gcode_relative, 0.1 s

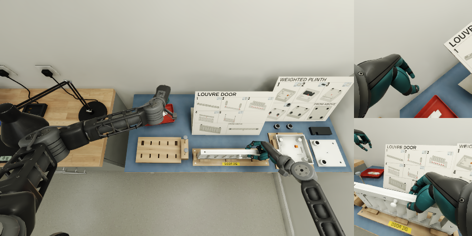R 451 -292 965, -12 55 -83, 96 26 3, 18, tips 15 29 124, 24 62 125, 7 62 126, -10 44 56. L 598 173 1043, 33 4 -94, -94 -9 -33, 13, tips 15 -27 124, 15 -67 125, 6 -44 74, -10 -40 66. Base. Head 16 67. Camera 216 16 1733, 38 10 -92, 27 -96 0

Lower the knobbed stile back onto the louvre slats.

T1 G91 G1 X0.1 Y-0.7 Z-0.5 A0.0 B0.0 C0.0 S2.8
T2 G91 G1 X0.0 Y0.0 Z0.0 A0.0 B0.0 C0.0 S12.6
